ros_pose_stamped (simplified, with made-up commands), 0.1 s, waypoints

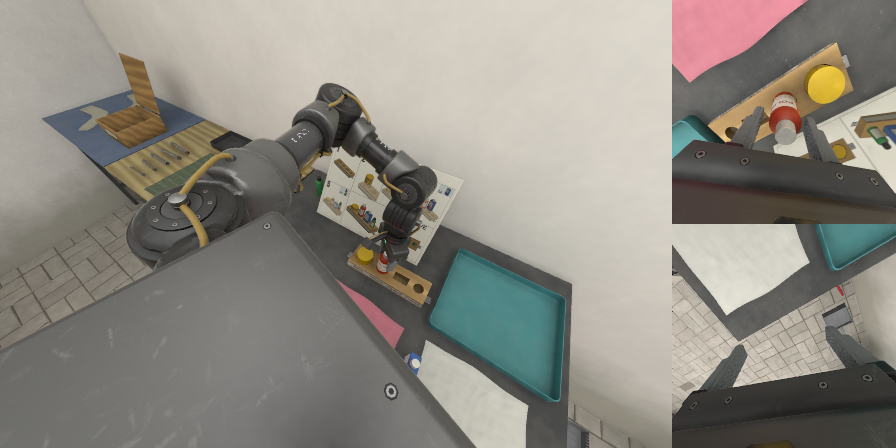R 384 -331 200, 0 0 -100, 100 0 0, 110. L 440 242 102, -1 0 -100, 46 89 0, 55. Base. Camera 98 60 714, 39 49 -78, 79 -62 0
right_pose: {position: {x: 0.3839, y: -0.3314, z: 0.2001}, orientation: {x: -0.705, y: -0.709, z: 0.001, w: 0.001}}
right_gripper: {position: 0.1100}
left_pose: {position: {x: 0.4397, y: 0.2420, z: 0.1016}, orientation: {x: -0.239, y: -0.971, z: -0.001, w: 0.004}}
left_gripper: {position: 0.0554}
base: {forward: 0.0000, left: 0.0000, turn_left: 0.000}

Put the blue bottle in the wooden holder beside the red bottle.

right_pose: {position: {x: 0.3833, y: -0.3318, z: 0.2006}, orientation: {x: -0.704, y: -0.710, z: 0.001, w: -0.002}}
left_pose: {position: {x: 0.4395, y: 0.2422, z: 0.1268}, orientation: {x: -0.240, y: -0.971, z: -0.001, w: 0.003}}
base: {forward: -0.0002, left: 0.0000, turn_left: -0.001}
